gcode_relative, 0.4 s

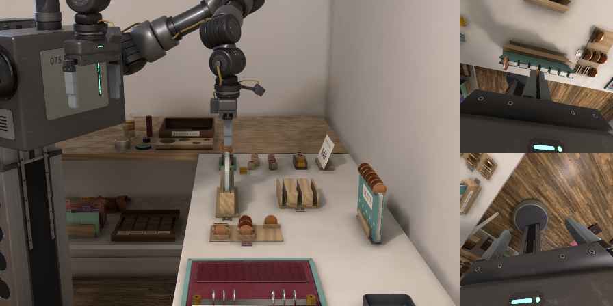R 352 -160 342, 0 0 -100, 0 -100 0, 110. L 443 221 171, 1 0 -100, 52 -85 0, 3. Camera 1223 -1036 570, -50 82 -28, 85 52 0

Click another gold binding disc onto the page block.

T2 G91 G1 X-16.1 Y29.0 Z-9.2 A0.0 B0.0 C0.0 S0.1
